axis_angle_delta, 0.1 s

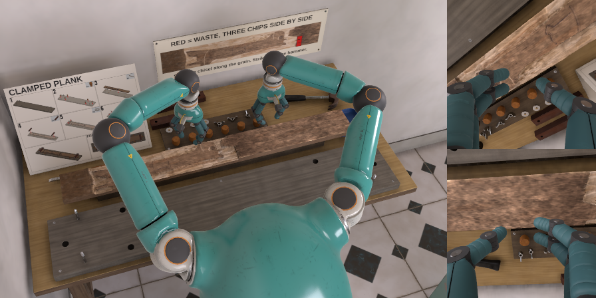R 545 -198 122, 0 0 -100, 0 100 0, 36, tips 0 -29 145, 12 24 146, -12 24 146. L 534 78 129, -1 1 -100, 61 79 1, 36, tips 0 28 145, 12 -24 146, -12 -24 146. Base. Camera -540 304 1376, 61 -19 -77, -30 -95 0

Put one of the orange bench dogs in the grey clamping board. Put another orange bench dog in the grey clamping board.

right position: 2.9 -1.1 -1.5; rotation: -0.40 -0.91 0.15 0.3; gripper: 4.0; thumb: 0.0 -0.1 0.1; index: 0.0 0.4 0.0; middle: 0.0 0.4 0.0
left position: 1.8 -2.7 -1.6; rotation: -0.03 -0.01 1.00 19.0; gripper: 4.0; thumb: 0.0 0.1 0.1; index: 0.0 -0.4 0.0; middle: 0.0 -0.4 0.0
